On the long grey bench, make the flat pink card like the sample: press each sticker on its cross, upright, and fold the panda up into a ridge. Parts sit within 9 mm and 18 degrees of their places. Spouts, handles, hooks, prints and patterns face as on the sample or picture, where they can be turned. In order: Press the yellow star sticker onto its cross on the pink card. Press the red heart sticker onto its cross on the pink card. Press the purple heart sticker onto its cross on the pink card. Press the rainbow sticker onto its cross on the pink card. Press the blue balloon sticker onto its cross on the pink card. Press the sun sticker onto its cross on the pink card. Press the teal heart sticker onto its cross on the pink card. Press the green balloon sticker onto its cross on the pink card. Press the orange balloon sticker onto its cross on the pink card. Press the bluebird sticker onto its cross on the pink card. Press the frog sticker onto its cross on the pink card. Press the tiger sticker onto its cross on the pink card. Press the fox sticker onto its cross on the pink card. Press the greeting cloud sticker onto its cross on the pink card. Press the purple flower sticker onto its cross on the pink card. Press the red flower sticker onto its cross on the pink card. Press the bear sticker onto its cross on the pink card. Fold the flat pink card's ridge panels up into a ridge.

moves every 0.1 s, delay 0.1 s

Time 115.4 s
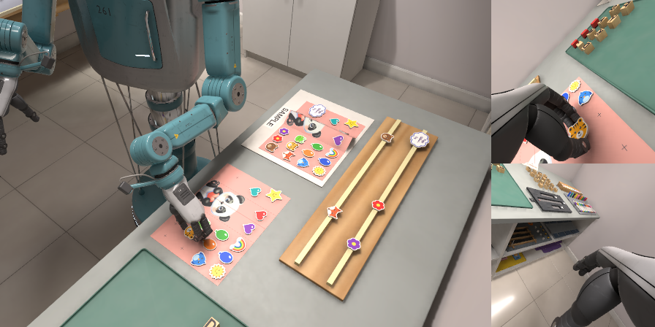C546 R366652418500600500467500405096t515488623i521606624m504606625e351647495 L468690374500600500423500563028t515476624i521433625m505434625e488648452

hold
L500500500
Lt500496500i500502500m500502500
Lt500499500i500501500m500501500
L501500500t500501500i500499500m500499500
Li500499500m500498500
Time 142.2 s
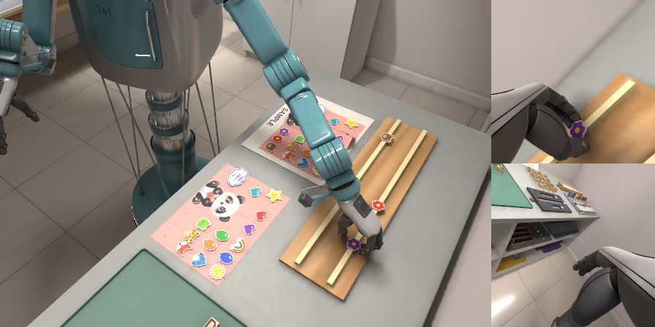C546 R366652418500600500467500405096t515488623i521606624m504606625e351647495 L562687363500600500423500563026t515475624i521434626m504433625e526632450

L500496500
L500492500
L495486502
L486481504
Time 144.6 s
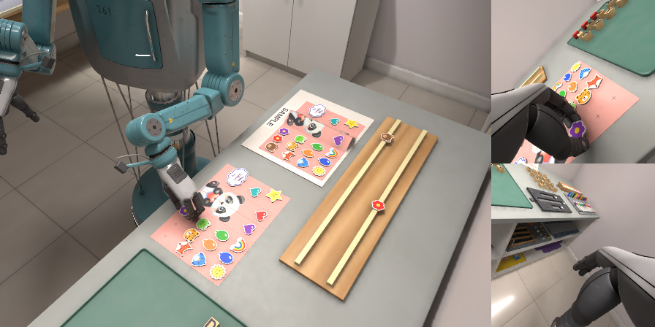C546 R366652418500600500467500405096t515488623i521606624m504606625e351647495 L463690389500600500422500563026t515474624i521434626m504434625e486653464

hold
L500500500
Lt500497500i500502499
Lt499500500i500501500
L500500499t500501500i500499500m500499500
Lt500502500i500498500m500498500
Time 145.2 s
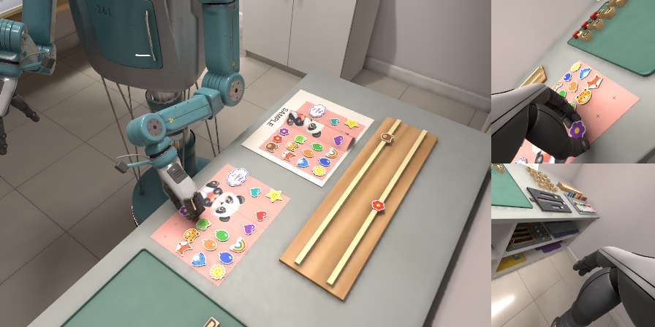C546 R366652418500600500467500405096t515488623i521606624m504606625e351647495 L463690389500600500423500563027t515475624i521434626m504434625e486653464

L499498500t501502500i500497500m500497500
L498495501t500503500i500497500m500496500
L495493504t500504500i500493500m500495500
L489495509t500503500
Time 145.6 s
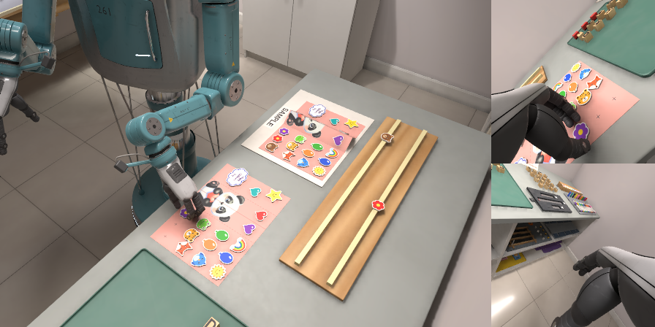C546 R366652418500600500467500405096t515488623i521606624m504606625e351647495 L463689389500600500423500563032t515478624i521431626m504431625e486653464

L488500510i500496500m500497501
L492505507
L497507503m500499500
L499507501
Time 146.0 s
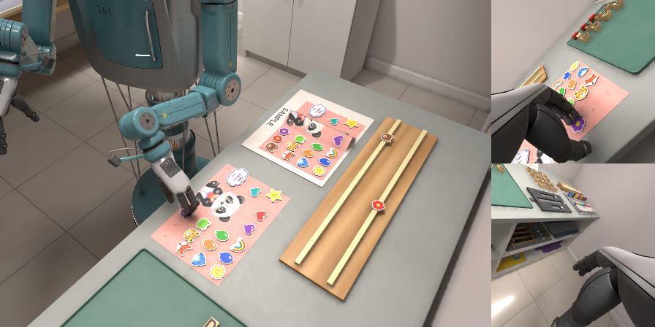C546 R366652418500600500467500405096t515488623i521606624m504606625e351647495 L459689393500600500422500563039t515480624i521425626m504426625e484653466

L500506500
hold
hold
L500498501t500501500m500499500
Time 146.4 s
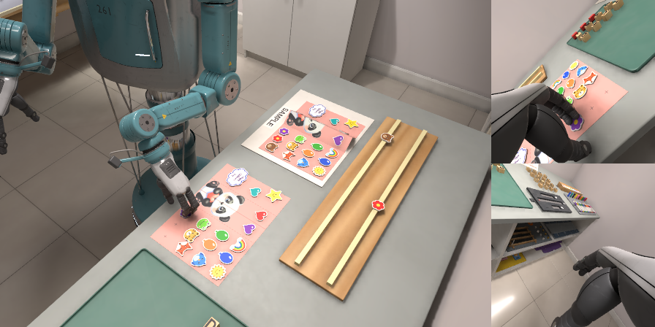C546 R366651419500600500467500405096t515488623i521606624m504606625e351647495 L459690393501600499422501563039t515480624i521426625m504426625e484653466

L501489501i501499500
L510477500
L523469499
L541472499e530498498
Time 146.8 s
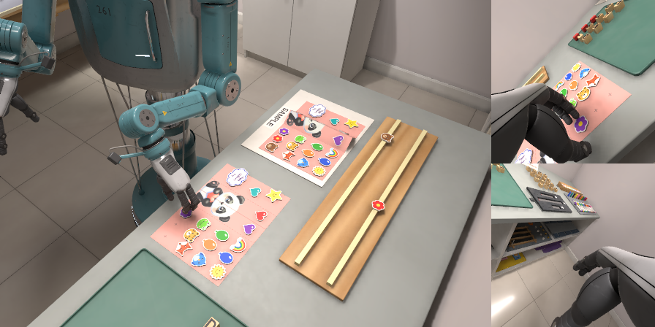C546 R366652418500600500467500405096t515488623i521606624m504606625e351647495 L460685393500600500422500563041t515481624i521425625m504425625e484653466

L556480499
L565489499
L568496499
L569500499
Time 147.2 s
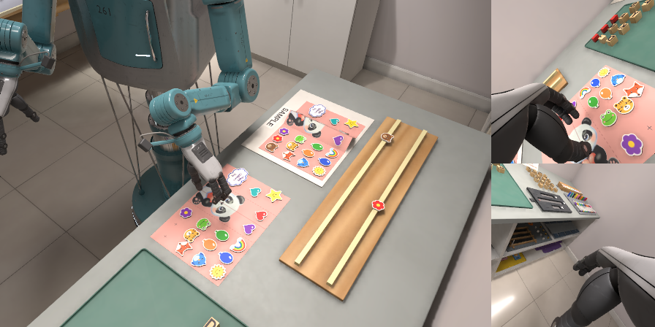C546 R366652418500600500467500405096t515488623i521606624m504606625e351647495 L482676392500600500423500563041t515481624i522425625m504425625e499652467

L570500498e542489516
L570500498e540486516
L569500499e536485515
L569500499
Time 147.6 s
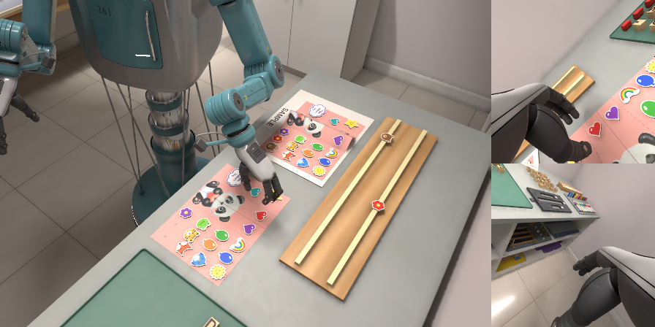C546 R366652418500600500467500405096t515488623i521606624m504606625e351647495 L511676391500600500423500563041t515481624i522425625m504425625e516648474

L569500499
L569500499
L569500499
L569502499
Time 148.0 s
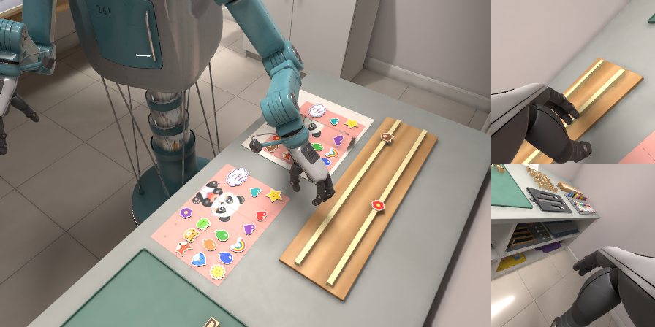C546 R366652418500600500467500405096t515488623i521606624m504606625e351647495 L541676391500600500423499563041t515481624i522425625m504425625e528641478

L568505499e521482499
L563509499
L556511499499501499500
L541511499
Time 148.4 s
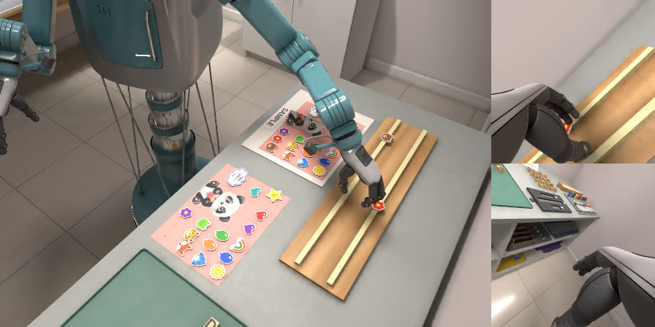C546 R366652418500600500467500405096t515488623i521606624m504606625e351647495 L569678390499600500423499563041t515481624i522425625m504425625e537634477

L526508500
L512504500
L504502500
hold
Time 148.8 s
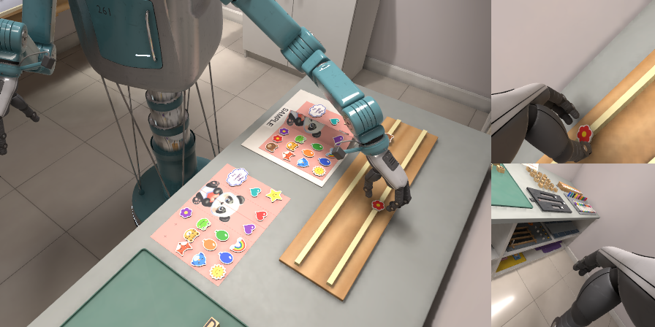C546 R366652418500600500467500405096t515488623i521606624m504606625e351647495 L582681390500600500423500564041t515481624i522425625m504425625e539631475

hold
hold
hold
L499506500
L499511500
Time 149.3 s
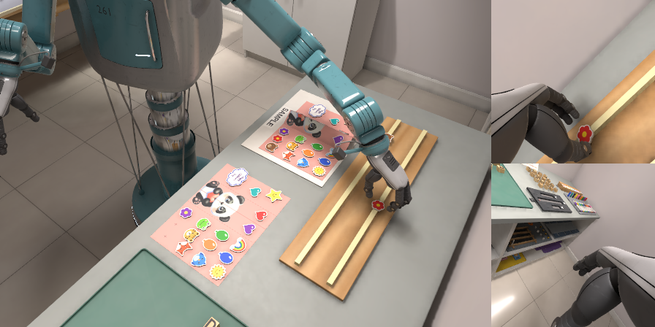C546 R366652418500600500467500405096t515488623i521606624m504606625e351647495 L582681390500600499423501564041t515481624i522425625m504425625e539631475

L500513500
L500510500500501500500
L500505500
hold
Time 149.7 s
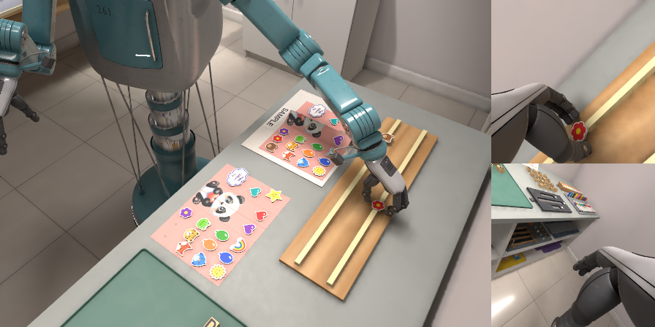C546 R366652418500600500467500405096t515488623i521606624m504606625e351647495 L582686390500600500423500564041t515481624i522425625m504425625e538632474

L500500500
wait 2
Lt500495500i499505500m500504500
hold
Lt500495500i500505500m500504500
Lt500496500i500505500m500504500
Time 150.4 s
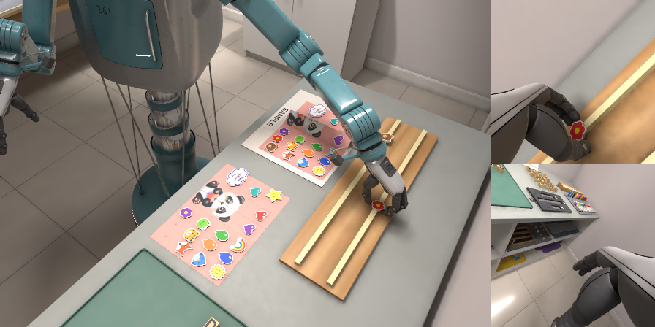C546 R366652418500600500467500405096t515488623i521606624m504606625e351647495 L582686390500600500424500565035t515478624i521429625m504428625e538632474

Lt500496500i500505500m500504500
Lt500496500i500505500m500504500
Lt500501500i500503500m500504500
Li500500499m500504500
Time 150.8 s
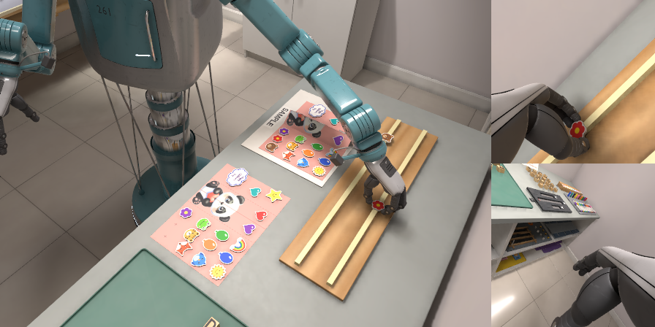C546 R366652418500600500467500405096t515488623i521606624m504606625e351647495 L582686390500600500424500565027t515475625i521433626m504432625e538632474

Lt500498499i500502499m500499500
Lt501492499i500505499m500500499
Lt501494499
L500499500m500501500
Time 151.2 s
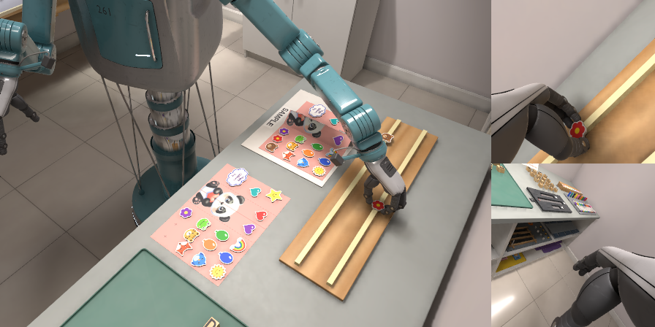C546 R366652418500600500467500405096t515488623i521606624m504606625e351647495 L582686390500600500424500565026t515475624i521434625m504433625e538632474

L500496500
L500492500
L494487500
L484481499
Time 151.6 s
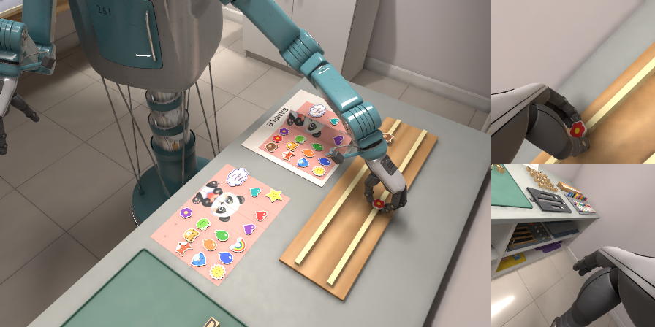C546 R366652418500600500467500405096t515488623i521606624m504606625e351647495 L582684390500600499424500565026t515475624i522435626m504433625e538632474

L469480498
L452483496
L438490496501499501500
L432495495t500495499e484514498
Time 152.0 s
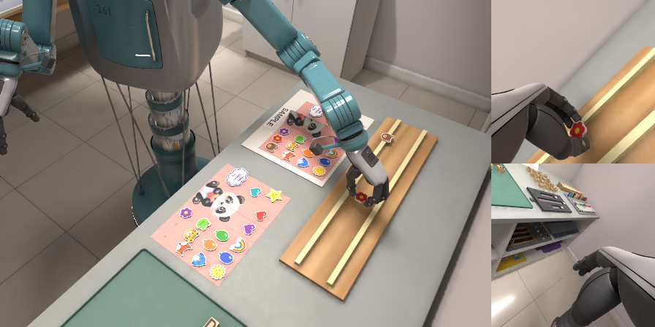C546 R366652418500600500467500405096t515488623i521606624m504606625e351647495 L566676389500600499424501565026t515475624i521435626m504433625e537634477

L430499494t500494499e483514495
L430501494
L430501495i499505499
L430500495
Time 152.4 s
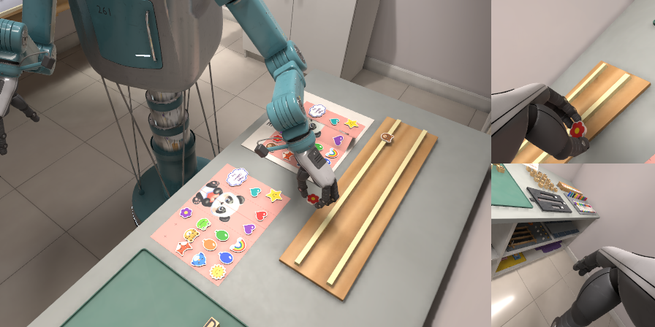C546 R366652418500600500467500405096t515488623i521606624m504606625e351647495 L537676387500600500423500564026t515474624i521435626m504433625e529641475

L430500495
L431500494
L431500494
L430500494e462508478
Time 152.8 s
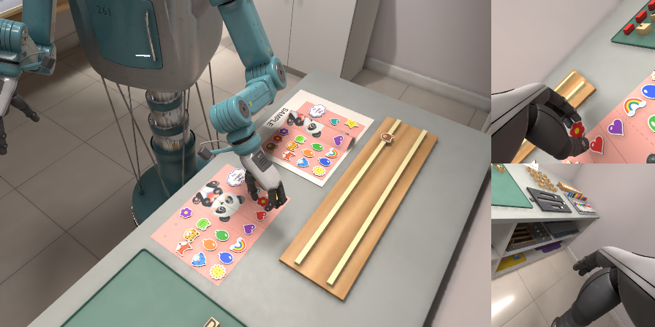C546 R366652418500600500467500405096t515488623i521606624m504606625e351647495 L507676385500600500423500564026t515474624i521435626m504433625e515647468

L430504495e460506479
L431511495500499500500e456505483
L434519495e455504487
L439527495
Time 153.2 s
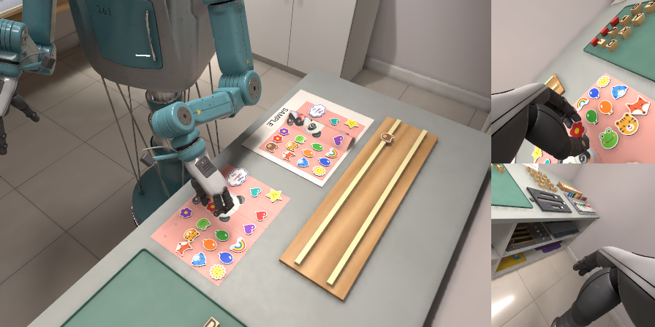C546 R366652418500600500467500405096t515488623i521606624m504606625e351647495 L477679383500600500422500563026t515474624i521435626m504433625e498650460

L451529497
L466523498
L481514499
L492506499
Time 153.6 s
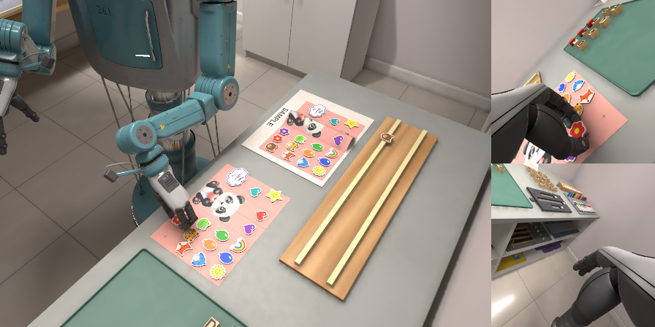C546 R366652418500600500467500405096t515488623i521606624m504606625e351647495 L459689381500600500422500563026t515474624i521435626m504433625e482650457

L499502500
hold
hold
L500500499t501496499i500504499
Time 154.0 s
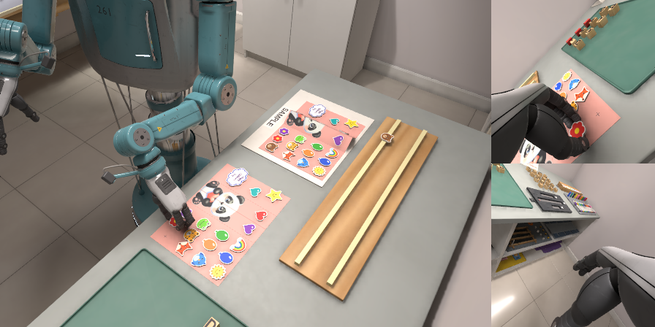C546 R366652418500600500467500405096t515488623i521606624m504606625e351647495 L458690381500600500423500563026t515474624i521435626m504433625e481650457

L500500498t500499500i500501500
Lt500501500i500499500m500499500
L500499500t500501500i500498500m500498500
L500496501t500502500i500498500m500497500
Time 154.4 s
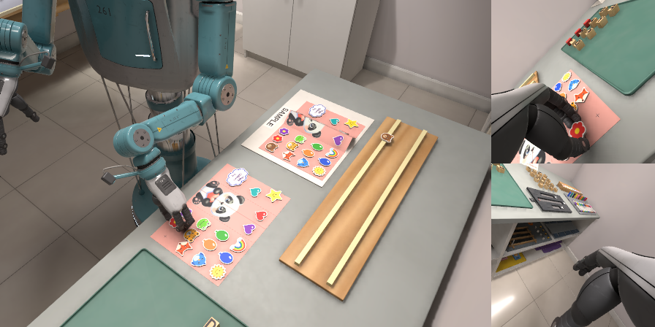C546 R366652418500600500467500405096t515488623i521606624m504606625e351647495 L458690381500600500423500563028t514476625i521433626m504433625e481650457

L498493502t500502500i500497500m500497500
L492494506t500505500i500494500m500495500
L487497510t501503500
L490502509
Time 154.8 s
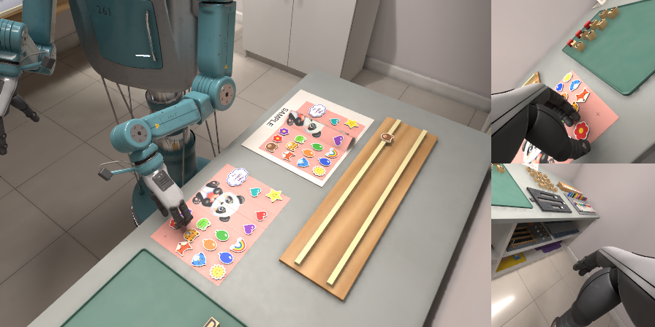C546 R366652418500600500467500405096t515488623i521606624m504606625e351647495 L456688383500600500423500563035t514479624i521429626m504428625e480650457

L495506504
L499508501
L500507500
L500505501
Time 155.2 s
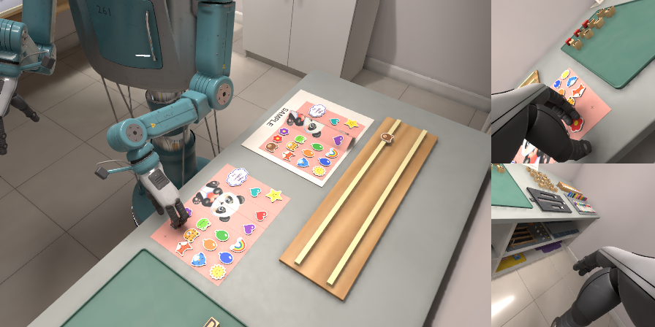C546 R366652418500600500467500405096t515488623i521606624m504606625e351647495 L454690384500600499422500563038t515480624i521427626m504427625e479651458

L500505501i500499500
hold
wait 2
L500497501t500503500i501495500m500496500
L501489501i501494500m500495500
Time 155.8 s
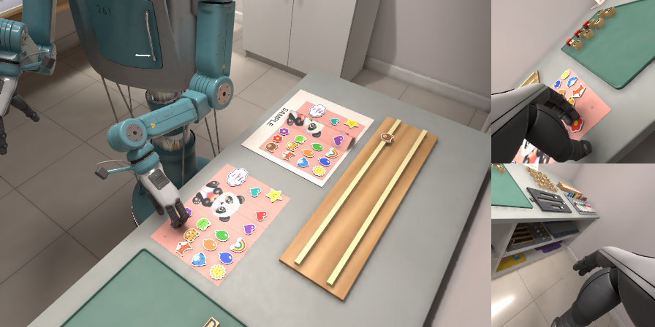C546 R366652418500600500467500405096t515488623i521606624m504606625e351647495 L454690384500600499422501563038t515480624i521427625m504427625e479651459

L509477504t500503500i500496500m500497500e510500498
L521469509i500499500
L537472517i500501500
L550480522i500501500
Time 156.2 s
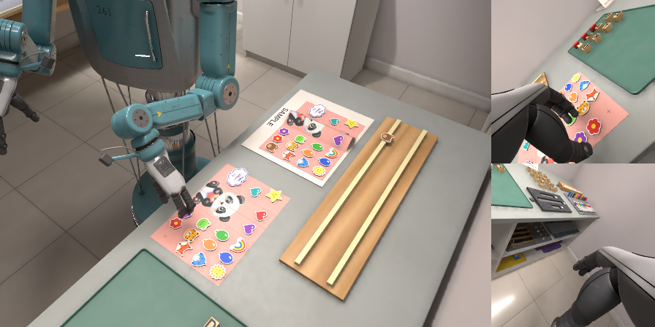C546 R366652418500600500467500405096t515488623i521606624m504606625e351647495 L460680387500600499423500563045t515483624i521422625m504423625e482651459

L558490526
L561496527
L562500528e548495537
L562500528500499500500e547490539
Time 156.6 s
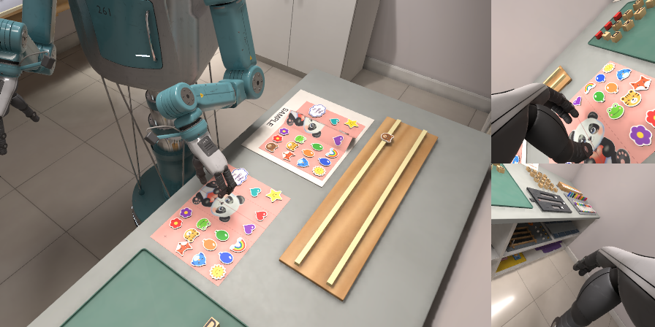C546 R366652418500600500467500405096t515488623i521606624m504606625e351647495 L484676398499600500423500563045t515483624i521423625m504423625e500653470

L562500528
L562500527
L562500527
L562500528
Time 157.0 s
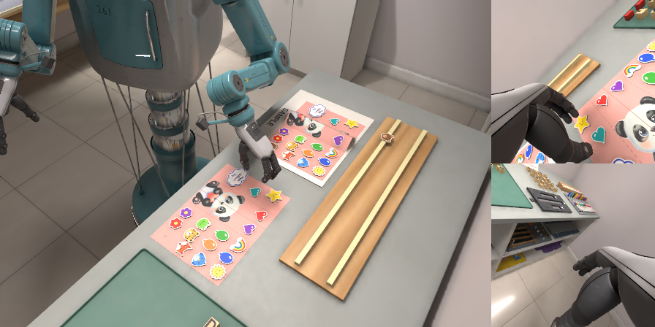C546 R366652418500600500467500405096t515488623i521606624m504606625e351647495 L511676410499600500422499563045t515483624i521423625m504423625e519647488

L562500528
L562500528e519472542
L562501528501499499500e516471538
L562500528e512472534
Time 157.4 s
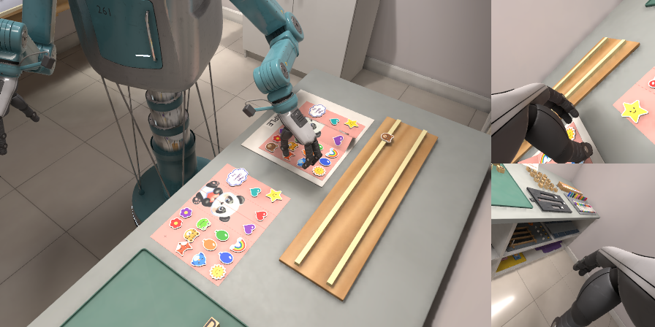C546 R366652418500600500467500405096t515488623i521606624m504606625e351647495 L537676421499600500422499563045t515483624i521423625m504423625e530636507

L562500528e508474530
L562500528e507475525
L562500528e504480519
L562501528e500489513
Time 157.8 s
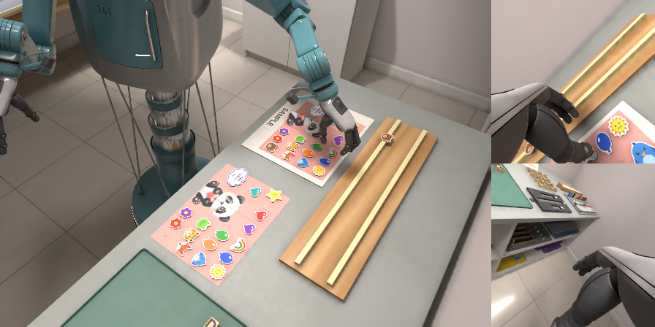C546 R366652418500600500467500405096t515488623i521606624m504606625e351647495 L564676433499600501422499563045t515483624i521423625m504423625e534624520

L562503528e498498505
L561506527500499499500e502498500
L556509525e508493497
L549511523
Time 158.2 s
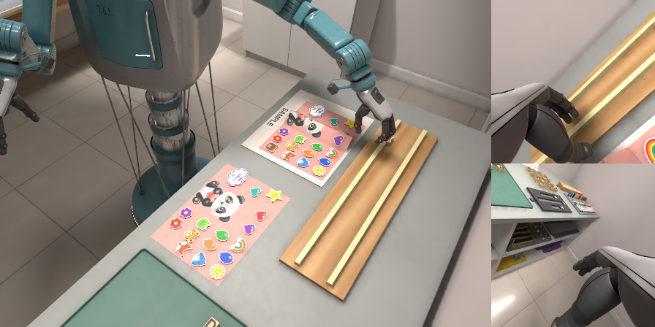C546 R366652418500600500467500405096t515488623i521606624m504606625e351647495 L590678444499600500421499562045t515483624i521423625m504423625e535621523

L537510517
L524507511
L511504505
L503502502
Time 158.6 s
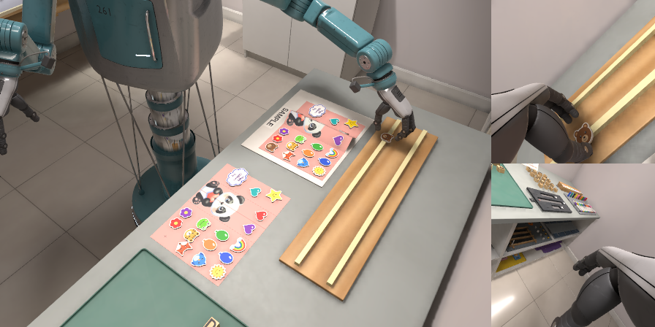C546 R366652418500600500467500405096t515488623i521606624m504606625e351647495 L604681451500600500421500562045t515483624i521423625m504423625e539618520

hold
L500500500
hold
L500503500500499500500
L499509500
L499512500499499500500
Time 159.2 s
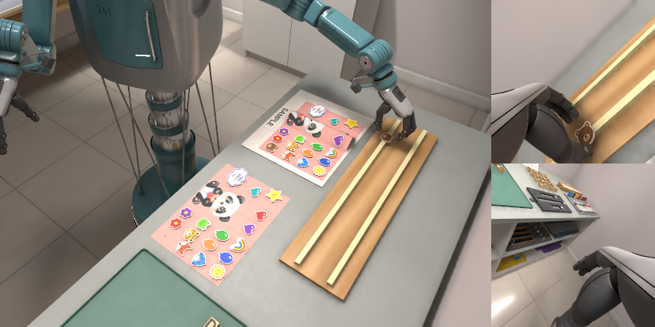C546 R366652418500600500467500405096t515488623i521606624m504606625e351647495 L604682451500600500421500561045t515483624i521423625m504423625e539618520

L500511500
L500508500500499500500
hold
hold
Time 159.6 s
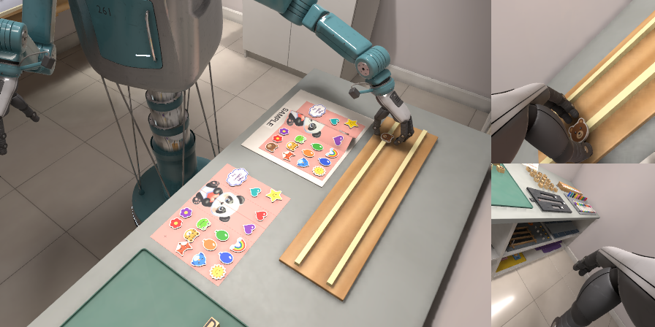C546 R366652418500600500467500405096t515488623i521606624m504606625e351647495 L604686451500600500420500560045t515483624i521423625m504423625e538620519

hold
Lt500495500i500505500m500505500
hold
Lt500495500i500505500m500505500
Lt500496500i500505500m500505500
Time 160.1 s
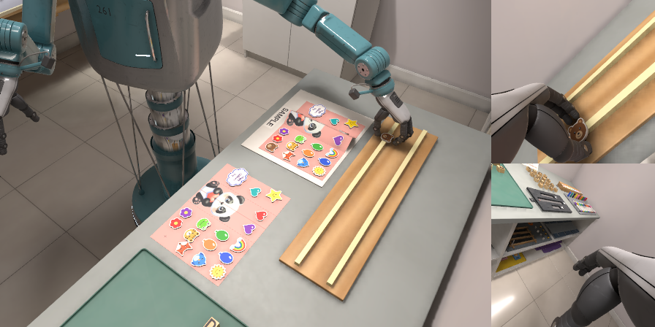C546 R366652418500600500467500405096t515488623i521606624m504606625e351647495 L604686451500600500420500560039t515480624i521426625m504426625e538621519

Lt500496500i500505500m500505500
Lt500496500i500505500m500505500
Lt500501500i500505500m500505500
Lt500499500i500501500m500501500
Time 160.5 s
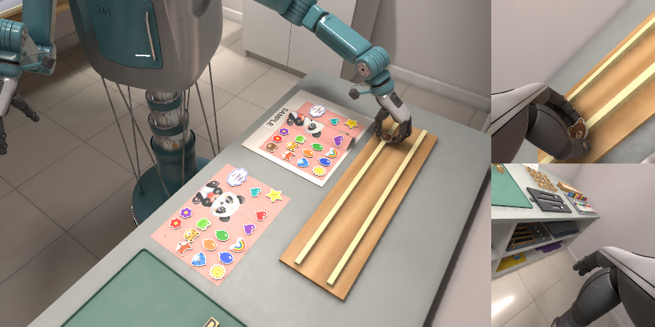C546 R366652418500600500467500405096t515488623i521606624m504606625e351647495 L604686451500600500420500560030t515477625i521432626m504432625e538621519

Lt500494499i500503499m500501499
Lt500492498
Lt500492498i500504499m500502499
L500499500
L500496500t500494499
L500493500
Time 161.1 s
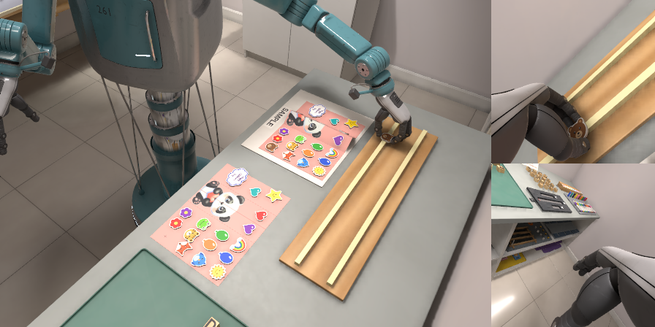C546 R366652418500600500467500405096t515488623i521606624m504606625e351647495 L604686451500600500420500560029t515476624i522433625m504432625e538620519

L495488497
L486481492
L472479485
L457483477
